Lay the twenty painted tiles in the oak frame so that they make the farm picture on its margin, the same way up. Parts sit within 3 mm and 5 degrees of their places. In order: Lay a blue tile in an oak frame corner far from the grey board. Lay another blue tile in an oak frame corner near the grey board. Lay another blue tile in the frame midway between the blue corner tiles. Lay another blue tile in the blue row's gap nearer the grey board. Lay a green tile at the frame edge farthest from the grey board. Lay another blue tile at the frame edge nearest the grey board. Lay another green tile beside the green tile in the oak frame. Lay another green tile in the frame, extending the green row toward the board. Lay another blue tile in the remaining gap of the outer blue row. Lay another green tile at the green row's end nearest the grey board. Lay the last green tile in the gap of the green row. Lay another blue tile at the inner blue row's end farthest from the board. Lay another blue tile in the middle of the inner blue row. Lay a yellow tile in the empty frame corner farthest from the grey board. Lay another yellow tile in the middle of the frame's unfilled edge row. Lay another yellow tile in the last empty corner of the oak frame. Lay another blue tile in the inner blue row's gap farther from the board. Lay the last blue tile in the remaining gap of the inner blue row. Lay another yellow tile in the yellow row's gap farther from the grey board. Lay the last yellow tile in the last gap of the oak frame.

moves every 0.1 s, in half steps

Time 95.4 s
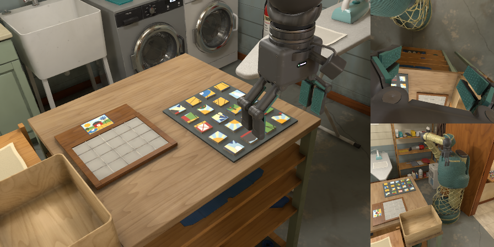C536 R534593374499600500411499454112e619549458

hold
B500500502
B500500508
B500500517
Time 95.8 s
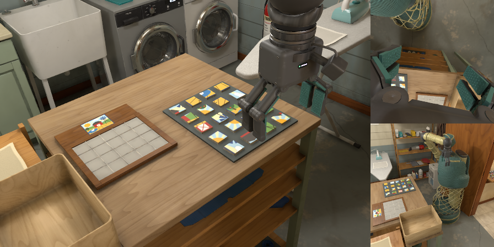C536 R534593373499600500412499453112e618549458

B500500526
R499500498 B500500534
B500500541
R501500498 B500500549
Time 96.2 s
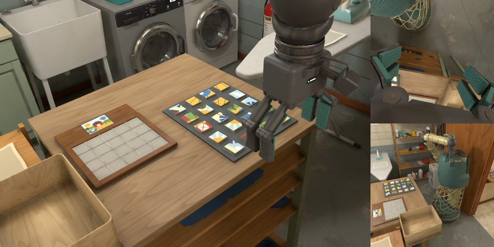C536 R534593360499600499418499443112e609549455

B500500555
B500500560
B500500566
B500500571
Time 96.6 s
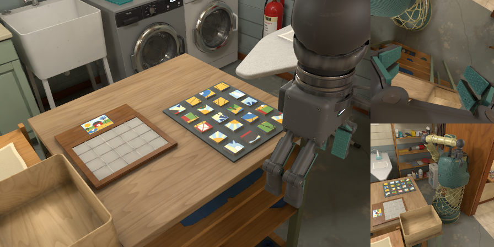C536 R536593339500600499430499429112e593549447

R501500498 B500500575
B500500577
B500500579
B500500581
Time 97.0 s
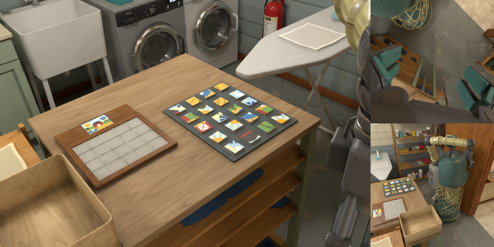C536 R545593314500600499449499414112e574549432

B500500582
B500500580
B500500579
B500500576
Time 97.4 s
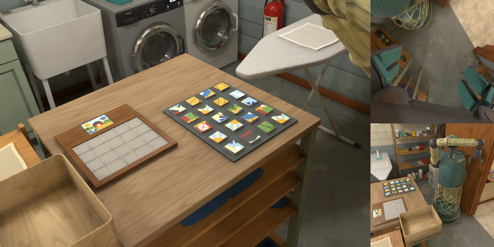C536 R560593291500600499472499404112e560549413

B500500574
B500500569
B500500565
B500500559
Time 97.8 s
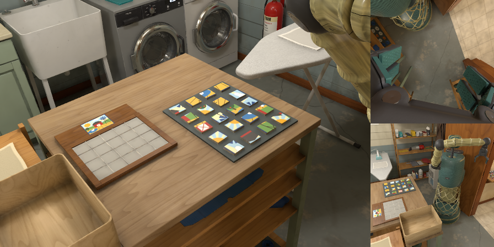C536 R577593275500600499492499400112e551549394

B500500553
B500500546
B500500539
B500500530
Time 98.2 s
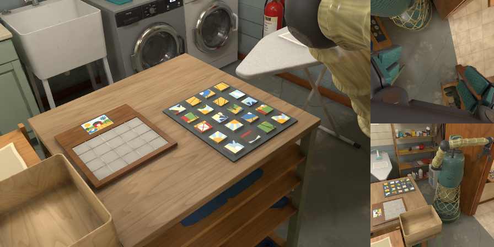C536 R590593267500600499506499400112e547549380

R498500501 B500500522
B500500514
B500500506
B506500501
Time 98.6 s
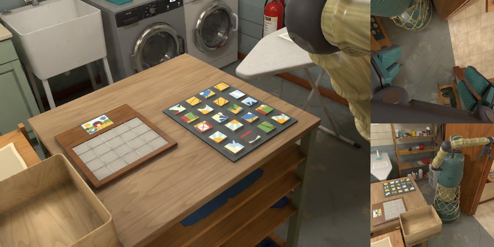C536 R593593265500600499509499400112e547549375

B517500500
B530500499
B542500499
B551500500
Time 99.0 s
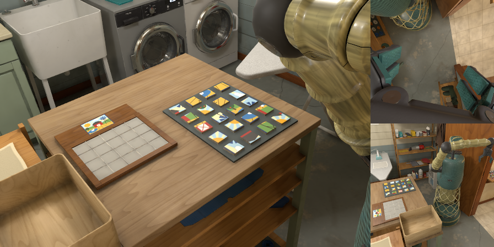C536 R578593264500600499509499400112e534549374

B557500500
B561500499
B562500499
B559500500
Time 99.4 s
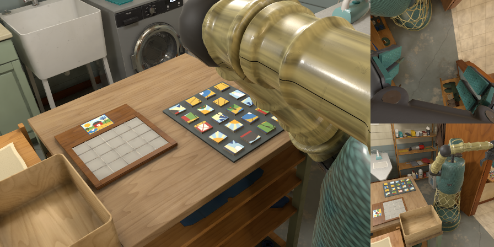C536 R551593261500600499509499400112e508549372

B554500500
B545500500
B535500500
B522500500
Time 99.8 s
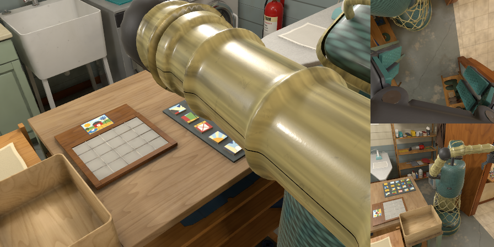C536 R532593259501600499509499400112e488549370

B509500499
B502500495
B500500486
B499500476
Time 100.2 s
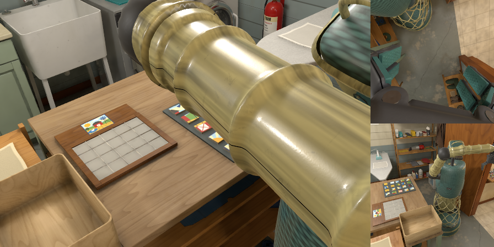C536 R529593261500600499506499400112e486549371

R495500503 B499500466
B500500457
B500500450
B499500443
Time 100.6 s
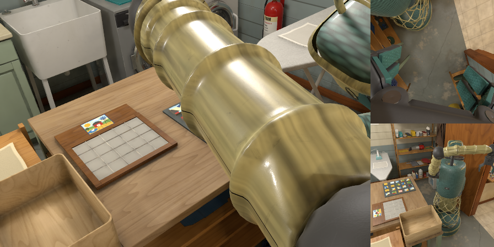C536 R516593269500600499492499400112e489549384

R500500500 B499500435
B500500430
B500500425
R498500501 B500500424
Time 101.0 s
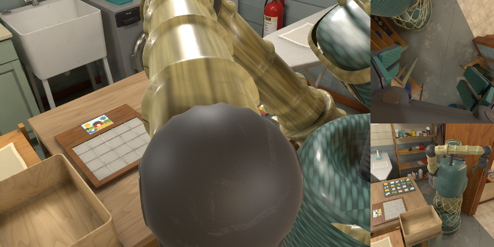C536 R498593286500600499471499404112e496549403

B500500421
B500500421
B500500422
B500500423
